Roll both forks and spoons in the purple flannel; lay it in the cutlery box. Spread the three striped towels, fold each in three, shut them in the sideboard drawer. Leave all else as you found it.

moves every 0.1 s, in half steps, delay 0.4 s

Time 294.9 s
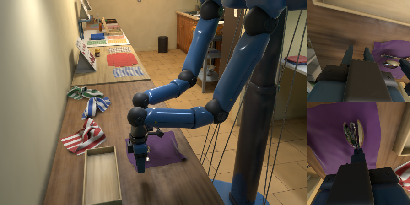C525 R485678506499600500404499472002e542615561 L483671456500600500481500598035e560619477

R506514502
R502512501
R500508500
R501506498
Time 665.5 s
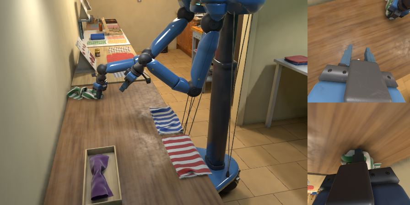C525 R399686667474595517444500417000e490613677 L453642599442579519532500595040e555639587

R505504494
R508504486
R513504480
R516504475
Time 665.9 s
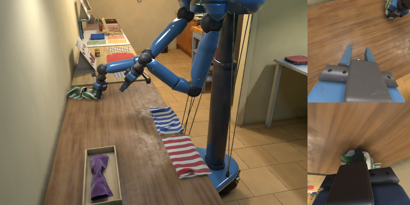C525 R399686667474595517444500417000e490613677 L453642599442579520533500595040e555639587

R516504472
R517504470
R517504470
R517504470
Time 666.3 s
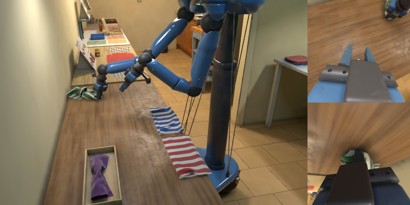C525 R401686664474595517444500417000e492614675 L453642599442579520533500595040e555639587

R517504470
R517504470
R517504470
R519504472
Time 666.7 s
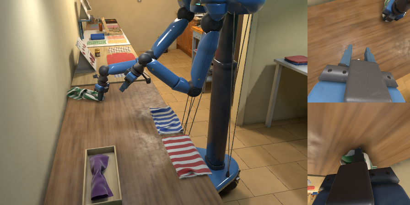C525 R404686657474595517444500417000e494616672 L453642599442579520532500595040e555639587

R516504472
R515504474
R514504478
R510504483
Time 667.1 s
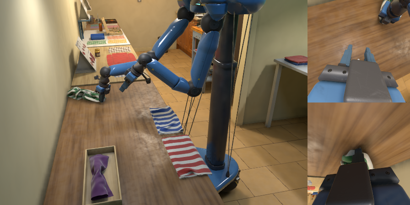C525 R407686652474595517444500417000e496616670 L453642599442579520532500595040e555639587

R507504490
hold
hold
R501504498
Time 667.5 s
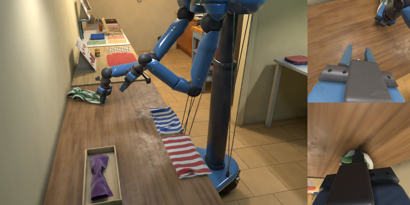C525 R410686646474595517444500417000e498617668 L453642599442579520532500595040e555639587

hold
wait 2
R503496500500498500540
R505486496498498499540
R509472494498500499540
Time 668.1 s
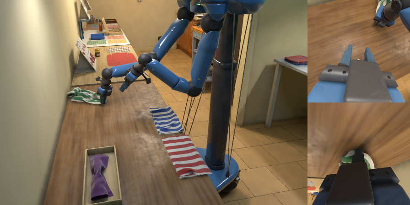C525 R411686645474595517444500417000e498617668 L453642599442579520532500595040e555639587

R512462494498500496540
R517460490496500492540
R520460487494500491540
R525464484493500490528
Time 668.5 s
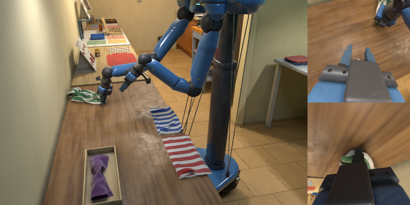C525 R412683644474595516445500417000e499619668 L453642599442579520532500595040e555639587

R526468482494500488500
R521476486494500491500
R514482491496500495500
R508492496
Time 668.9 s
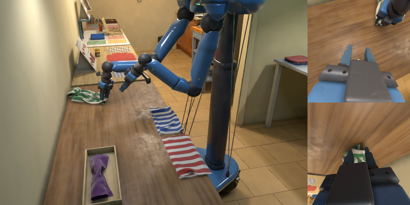C525 R416675642480597513445500417043e500619668 L453642599442579520532500595040e555639587

hold
hold
R500500500
hold
